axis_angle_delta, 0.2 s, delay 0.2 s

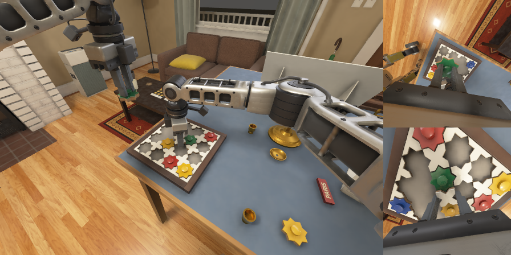R 506 -40 38, 0 0 -100, -100 -1 0, 40. L 523 95 247, 0 0 -100, 87 -49 0, 20. Base. Camera 122 -15 443, 73 -13 -67, -18 -98 0

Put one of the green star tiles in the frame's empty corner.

right position: 0.1 0.2 -0.5; rotation: 0.01 -0.01 1.00 1.0; gripper: 3.0
left position: 0.0 0.0 0.0; gripper: 0.0
base: 0.0 0.0 0.0
